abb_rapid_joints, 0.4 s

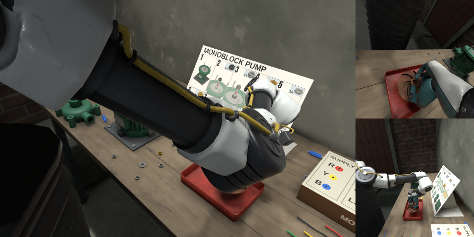R joints 11 44 65 77 -102 -103, 296 -471 65, -17 0 -98, 0 100 0, 10, tips 18 29 107, 18 63 108, 6 45 62, -10 42 56, -22 42 51. Torso joints 443. Base. Camera -189 -335 592, 82 2 -57, 1 -100 -1
MoveAbsJ [11.3,44.4,64.5,76.6,-102.1,-102.7], vmax, fine, tool0;
g_MoveTo 9.9;
Set_thumb [17.8,29.0,107.1];
Set_index [17.6,62.5,108.5];
Set_middle [6.4,45.3,62.2];
Set_ring [-10.0,42.1,56.0];
Set_little [-22.0,42.1,50.9];
Set_torso [442.8];
Set_base [0.0,0.0,0.0];

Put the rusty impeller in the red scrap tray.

MoveAbsJ [17.7,39.3,50.3,68.0,-100.0,-112.2], vmax, fine, tool0;
g_MoveTo 0.0;
Set_thumb [18.4,40.6,101.4];
Set_index [19.8,49.7,101.8];
Set_middle [6.5,44.5,62.8];
Set_ring [-10.0,43.1,56.0];
Set_little [-21.6,42.1,50.8];
Set_base [-0.1,0.1,0.0];
